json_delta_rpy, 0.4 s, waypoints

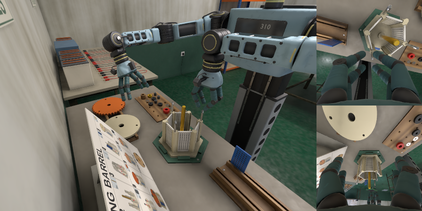R 566 -205 207, -20 37 -91, -87 -49 0, 112, tips 19 -66 131, 19 66 131, -19 66 131, -19 -66 131. L 397 49 220, 1 0 -100, 24 -97 1, 14, tips 18 15 131, 19 -15 131, -19 -16 132, -19 15 131. Base. Camera 801 396 538, -42 -73 -54, -86 51 -1

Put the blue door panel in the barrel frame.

{"right": {"position": {"x": 0.0, "y": -0.2, "z": 0.0}, "thumb": {"thumb_x": 0.0, "thumb_y": 0.1, "thumb_z": 0.0}, "index": {"index_x": 0.0, "index_y": -0.1, "index_z": 0.1}, "middle": {"middle_x": 0.0, "middle_y": -0.6, "middle_z": 0.2}, "ring": {"ring_x": 0.0, "ring_y": 0.5, "ring_z": 0.2}}, "left": {"position": {"x": -17.1, "y": 96.8, "z": -20.8}, "rotation": {"roll": 0.3, "pitch": 0.5, "yaw": 42.9}, "thumb": {"thumb_x": 0.0, "thumb_y": -0.1, "thumb_z": 0.0}, "index": {"index_x": 0.0, "index_y": -0.4, "index_z": 0.2}, "middle": {"middle_x": 0.0, "middle_y": 0.1, "middle_z": 0.0}, "ring": {"ring_x": 0.0, "ring_y": -0.4, "ring_z": 0.7}}, "base": {"forward": -0.1, "left": 0.0, "turn_left": 0.0}}
